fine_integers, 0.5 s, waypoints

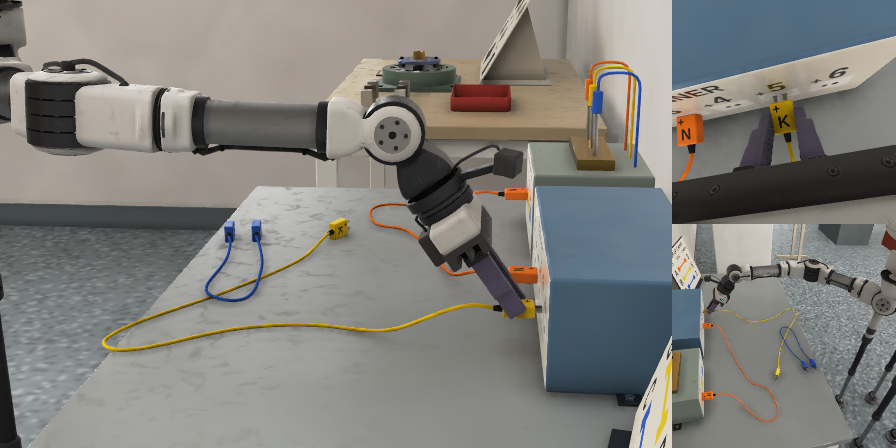R 975 -269 60, 57 1 -82, 3 -100 0, 24. Camera 974 -1332 452, -17 95 -28, 99 17 -2
97547,-26942,5971,-29925,-396,-9346,2389

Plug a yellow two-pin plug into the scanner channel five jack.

98935,-26864,5999,-29933,-412,-9466,0
